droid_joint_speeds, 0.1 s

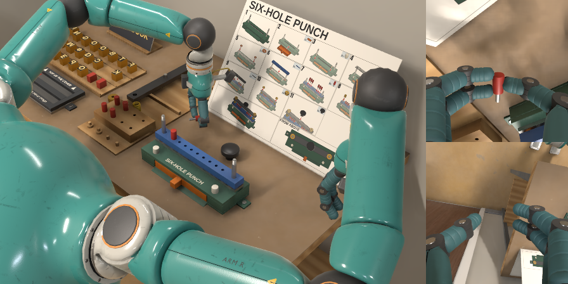R joints 152 112 -93 111 -66 112 109, 381 -413 213, 0 0 -100, -25 97 0, 40, tips 0 -29 146, 12 28 146, -12 28 146. L joints 125 57 -87 95 -78 83 -59, 539 106 35, 0 0 -100, -55 -83 0, 9, tips 0 15 129, 12 -11 130, -12 -11 130. Torso joints 348. Base. Camera -252 -721 909, 55 54 -64, 71 -71 1

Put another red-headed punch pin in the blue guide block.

[0.00, 0.00, 0.00, 0.00, 0.00, 0.00, 0.00, 0.68, 0.000, 0.000, 0.000, 0.000, 0.000, 0.000, 0.000, 0.000, 0.000, 0.19, 0.03, 0.13, -0.09, 0.17, 0.26, -0.05, 1.00, 0.000, 0.000, 0.000, 0.000, 0.000, 0.000, 0.000, 0.000, 0.000, 0.000, 0.000, 0.000, 0.00]
